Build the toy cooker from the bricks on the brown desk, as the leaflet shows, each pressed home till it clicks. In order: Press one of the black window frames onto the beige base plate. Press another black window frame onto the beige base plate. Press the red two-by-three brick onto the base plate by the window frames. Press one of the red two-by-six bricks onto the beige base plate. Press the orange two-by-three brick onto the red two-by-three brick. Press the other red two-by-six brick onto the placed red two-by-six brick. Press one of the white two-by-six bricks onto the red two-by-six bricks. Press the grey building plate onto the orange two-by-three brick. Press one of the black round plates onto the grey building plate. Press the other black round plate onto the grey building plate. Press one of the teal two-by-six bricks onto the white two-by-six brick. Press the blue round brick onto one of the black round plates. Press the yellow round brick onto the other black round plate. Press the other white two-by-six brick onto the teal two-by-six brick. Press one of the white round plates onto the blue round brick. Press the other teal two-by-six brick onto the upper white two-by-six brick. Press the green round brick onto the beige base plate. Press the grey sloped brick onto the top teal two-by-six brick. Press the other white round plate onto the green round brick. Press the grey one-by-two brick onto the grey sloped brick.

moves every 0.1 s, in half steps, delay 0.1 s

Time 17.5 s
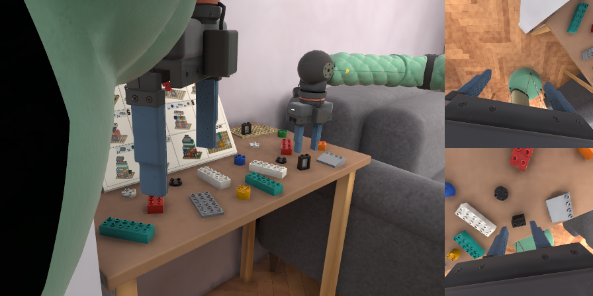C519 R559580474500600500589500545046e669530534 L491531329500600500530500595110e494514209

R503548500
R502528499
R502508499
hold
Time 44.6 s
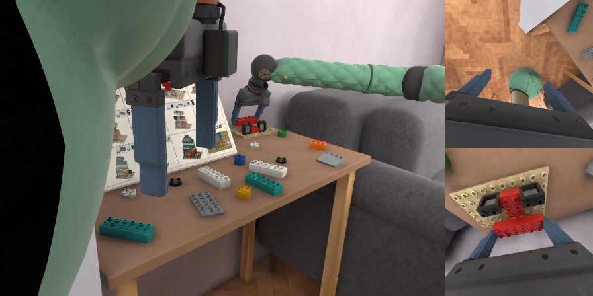C519 R524583564478591536415500448094e662540533 L491531329500600500530500595110e495514209

R505510496
R503508497
R503506500
R503506500
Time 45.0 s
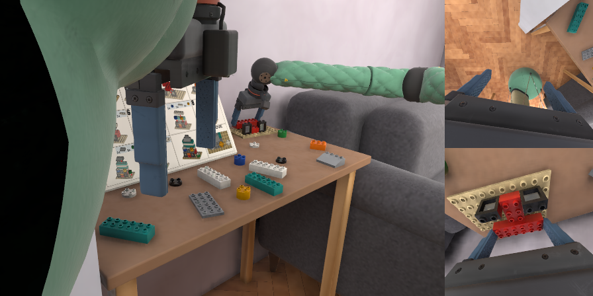C519 R524585563478590536415500448094e662541533 L491531329500600500530500595110e495514209

R503508500
R503516500
R501522502499500498500
R503532503
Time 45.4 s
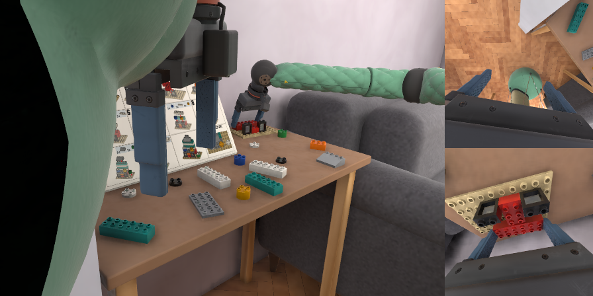C519 R524586564478590537415500448094e662541533 L491531329500600500530500595110e495514209

R503540503495500497500
R503542503
hold
hold
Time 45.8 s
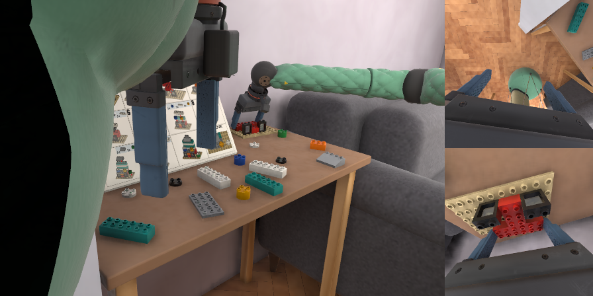C519 R524587564478591536415500448094e662542533 L491531328500600500530500595110e494514209

R503522503499500498500
R503508500
R503502500500500500500
R503498500500500500514
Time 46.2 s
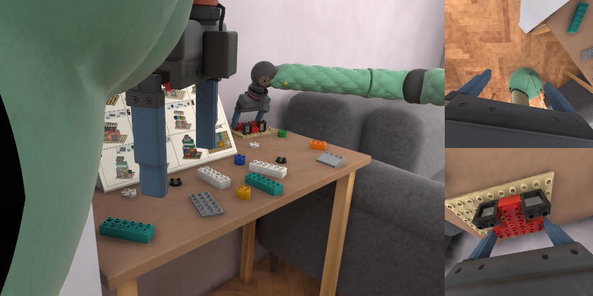C519 R524587564478590536415500448094e662542533 L491532329501600500530500595110e494515209

R503498500500500500509
R502496499
hold
hold
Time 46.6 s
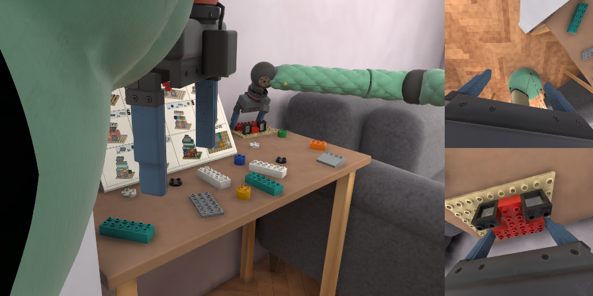C519 R524588564478591536415500448103e662542533 L491531329500600500530500595110e494514209

hold
hold
R503476500
R504454499e490480503
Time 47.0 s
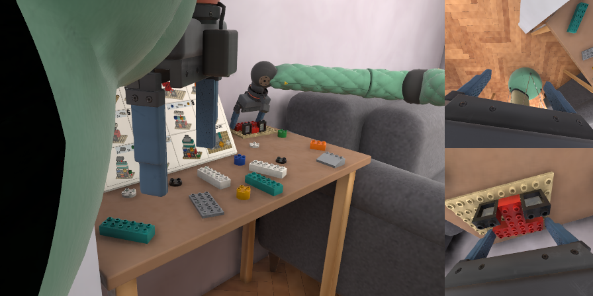C519 R524587563478591536415500448103e662542533 L491531329500600500530500595110e495514209

R515442490497504500500
R531448478496510498460
R555458460489522496460
R579468441484534493462
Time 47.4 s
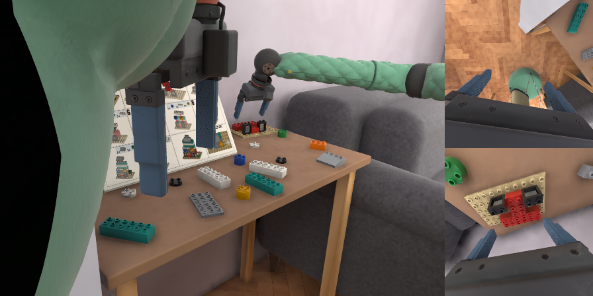C519 R528577560480591536412500452089e664537533 L491531329500600500530500595110e495514209

R599480428478546492500
R607490416475552492500e550498498
R613496411472556494500e562500497
R610498411472554497500e569506493
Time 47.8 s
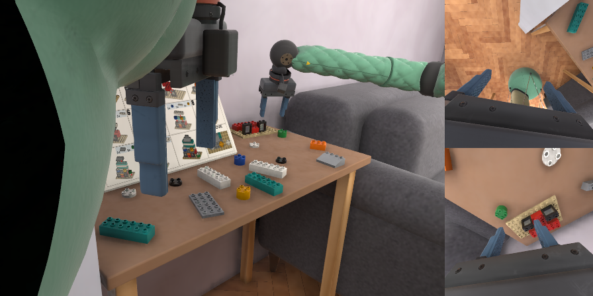C519 R548573545495597525401499484062e675536533 L491531329500600500530500595110e494514209

R612502409470556498500e579506490
R606500412472552500500
R601506415476546502500
R586512428481536502500
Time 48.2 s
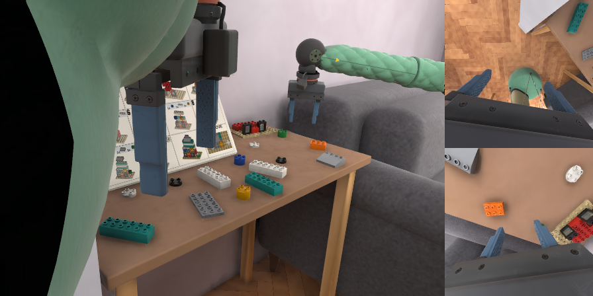C519 R570573526501600507402499522062e692536531 L491531329500600500530500595110e494514209

R558524453488520502500
R528530477
R509522492497502500500
hold
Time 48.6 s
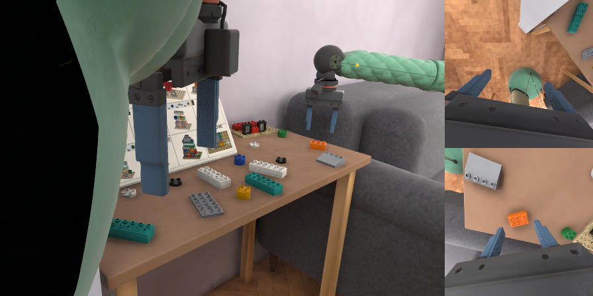C519 R580578518500600501406500534062e705536528 L491531329500600500530500595110e494514209

hold
hold
R503522500
R503544503
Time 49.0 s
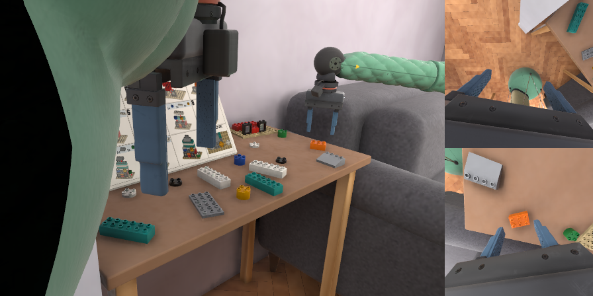C519 R580579518500600500406500535062e705537528 L491531329500600500530500595110e494514209

R503556503
R501548502
R502530499
R502508499
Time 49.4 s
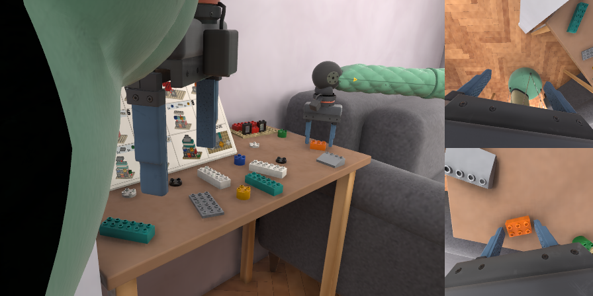C519 R580590518500600500406500534062e706540527 L491531329500600500530500595110e494514209

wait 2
R502498499500500500460
R502498499500500500460
R503498500500500500460
R503498500500500500460
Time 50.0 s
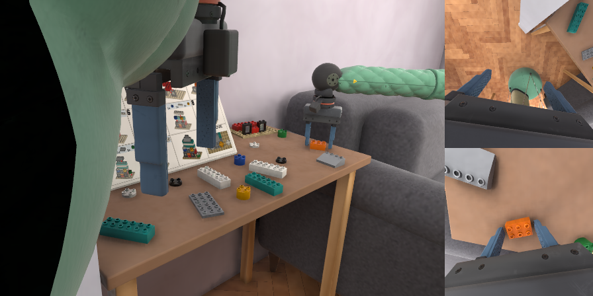C519 R580590518500600500406500534053e706540527 L491531329500600500530500595110e494514209

R502498499500500500490
R502498499500500500490
R500494500500500500490
R498480504
R491464508501504502500
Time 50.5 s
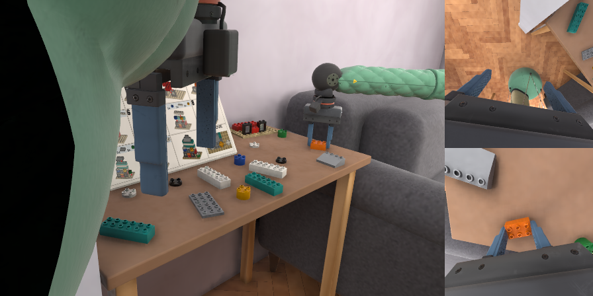C519 R580590518500600500406500534046e706540527 L491531329500600500530500595110e494514209

R469458522501512502500e463492512
R445460540500520500500
R420464557500530500500
R404468570500538500500
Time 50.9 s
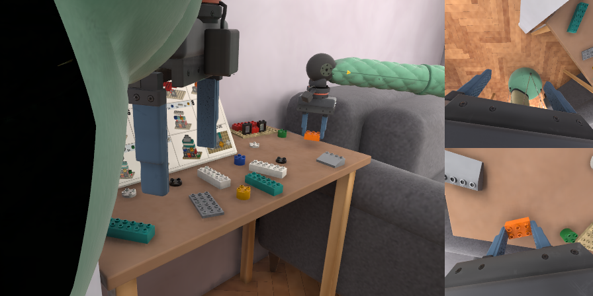C519 R574583523500600500409500542046e699539529 L491531329500600500530500595110e494514209

R394470576500544500500
R392472577501546502500e382502513
R392472577503546500500e381496509
R395472577503544500500
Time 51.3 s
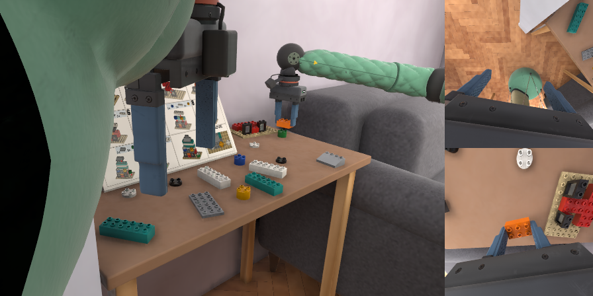C519 R553577538500600499425501567046e678540533 L491531329500600500530500595110e494514209

R408482567501536502500
R421490559501528502500
R451508537503516500500
R477518519
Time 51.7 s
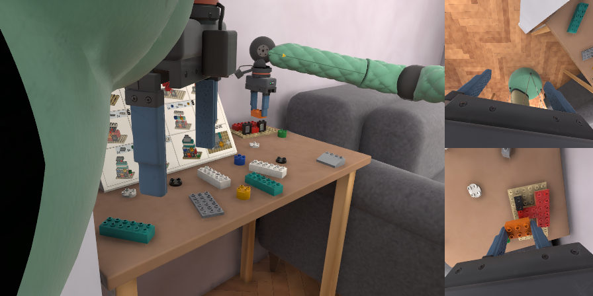C519 R533574552500600499446501584046e656539533 L491531329500600500530500595110e494514209

R495516507
hold
R503498500
hold
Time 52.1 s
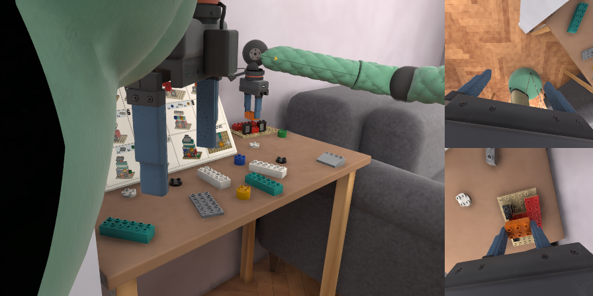C519 R529576555500600500448500585046e652540532 L491531329500600500530500595110e495514209

hold
hold
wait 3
R502502499494500512500
R503508497488502520500
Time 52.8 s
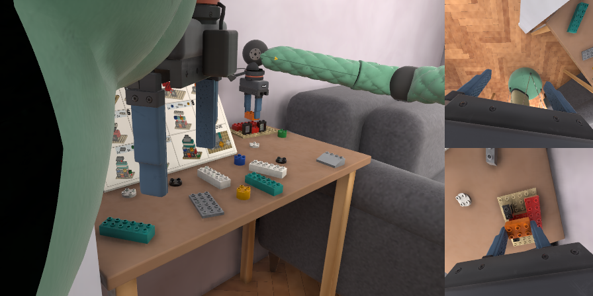C519 R529577555500600500448500585046e652540532 L491531329500600500530500595110e495514209

R506512501490502516500
R504510499
R503504500
R504500502
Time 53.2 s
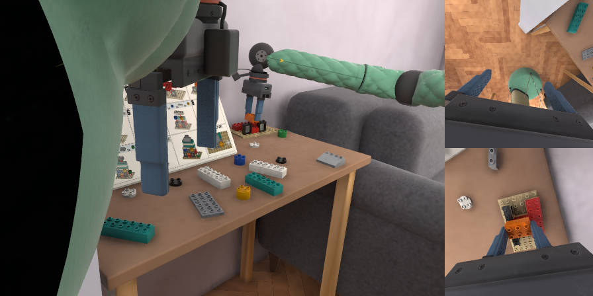C519 R529579555490599494448500586046e657543532 L491531329500600500530500595110e495514208

R504498502503500495500
R506500501507500489500
R503502500508500488500
R502506499507500489500
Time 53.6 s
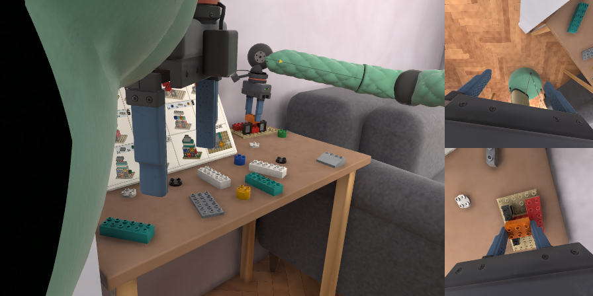C519 R530579555494600496448500586046e656543532 L491531329500600500530500595110e495514208

R502510499505500493500
R503514500
R503512500
R503508500
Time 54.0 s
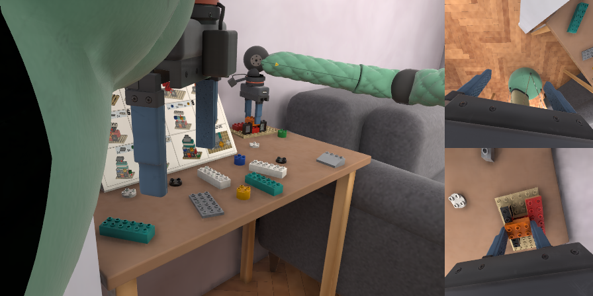C519 R530582555500600500448500586046e654543532 L491531329500600500530500595110e494514209

R503510500
R503514500
R503520500499500498500
R503526500
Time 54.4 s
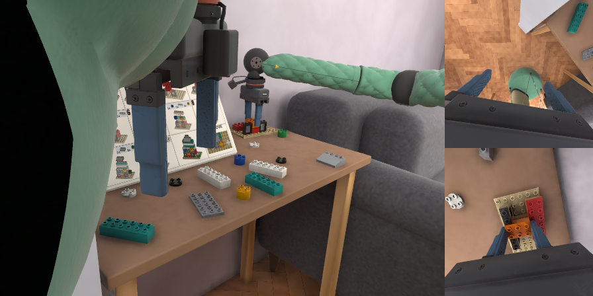C519 R530583555499600500448499586046e654543532 L491531329500600500530500595110e495514209

hold
hold
R503512500
R503504500
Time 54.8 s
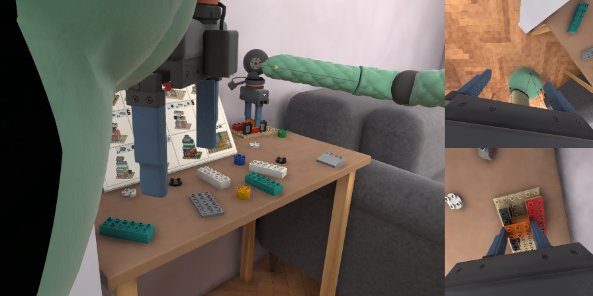C519 R530584555500600500448500586046e653544532 L491531329500600500530500595110e494514209

R503500500500500500500
R503498500500500500514
R503498500498500501509
hold
